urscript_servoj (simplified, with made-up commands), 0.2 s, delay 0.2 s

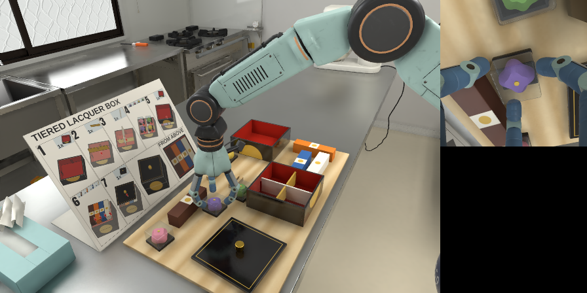R joints -1 37 78 0 56 -117, 567 5 48, -1 0 -100, -47 88 0, 54, tips 0 -36 147, 29 17 146, -31 18 146. Torso joints 193. Base. Camera 317 577 553, 32 -80 -50, -94 -35 -4
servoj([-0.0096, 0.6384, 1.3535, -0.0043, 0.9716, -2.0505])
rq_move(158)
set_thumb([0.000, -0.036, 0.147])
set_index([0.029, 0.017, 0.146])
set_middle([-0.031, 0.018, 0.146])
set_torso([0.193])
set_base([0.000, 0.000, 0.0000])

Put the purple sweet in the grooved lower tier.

servoj([-0.0096, 0.6259, 1.3494, -0.0042, 0.9883, -2.0505])
rq_move(186)
set_thumb([0.000, -0.030, 0.145])
set_index([0.021, 0.013, 0.144])
set_middle([-0.023, 0.012, 0.144])
